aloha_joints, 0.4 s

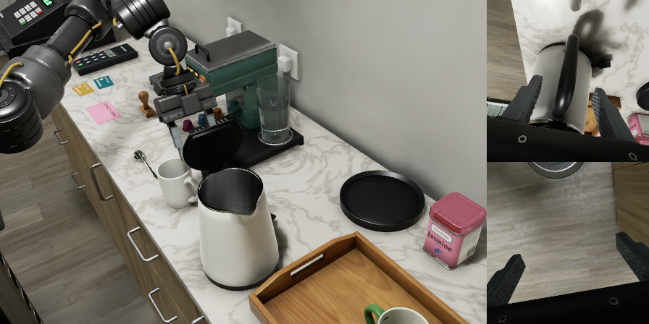R joints 158 -2 -119 101 -39 60 -156, 385 11 1269, 0 0 -100, 0 100 0, 110. L joints 72 133 -57 138 -68 20 102, 199 558 1096, 41 -4 -91, 9 100 0, 61. Torso joints 749. Camera 923 264 1649, -70 38 -61, 53 84 -9
[1.261, 2.327, -0.995, 2.412, -1.193, 0.348, 1.775, 0.55, 2.756, -0.036, -2.083, 1.760, -0.681, 1.053, -2.727, 1.00, 0.749]

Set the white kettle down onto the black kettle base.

[1.274, 2.164, -1.176, 2.409, -1.126, 0.126, 1.829, 0.39, 2.756, -0.035, -2.082, 1.762, -0.681, 1.053, -2.726, 1.00, 0.749]
